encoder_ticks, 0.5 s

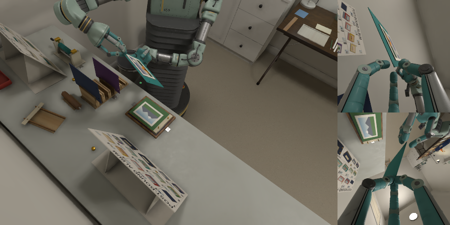R joints 84 50 -55 75 -88 100 70, 575 -227 366, 14 82 -56, -41 56 72, 0, tips 0 -8 146, 5 4 144, -5 4 145. L joints 48 -8 -91 88 71 106 87, 504 -166 268, 83 -9 55, -40 58 71, 23, tips 0 20 146, 16 -9 146, -17 -10 146. Torso joints 362. Base. Camera 1270 -103 968, -56 9 -82, -1 99 12
3005,2616,1419,2907,1050,3191,2839,0,0,-8,146,5,4,144,-5,4,145,2594,1959,1013,3047,2861,3249,3039,23,0,20,146,16,-9,146,-17,-10,146,362,0,0,2048

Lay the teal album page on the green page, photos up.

3005,2616,1419,2907,1050,3190,2840,30,0,17,129,-21,-12,120,24,-14,118,2617,1953,1024,3031,2888,3237,3053,8,0,12,146,9,-5,147,-10,-6,147,362,0,0,2048
